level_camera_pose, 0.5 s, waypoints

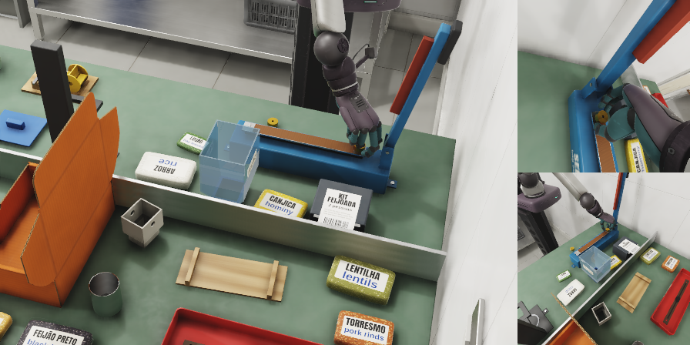R 274 1132 1220, 0 100 -1, 62 -1 -78, 30, tips 15 24 124, 24 69 126, 6 69 125, -10 40 64, -22 39 58. Base. Camera 2055, 3 71 70, 100 -4 0
R568783555500600499562499422030t500500500i500500500m500500500r500500500l500500500 B500500500

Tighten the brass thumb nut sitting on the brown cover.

R568783555502600500597498526030i500501500m501501500r500500502l501500501
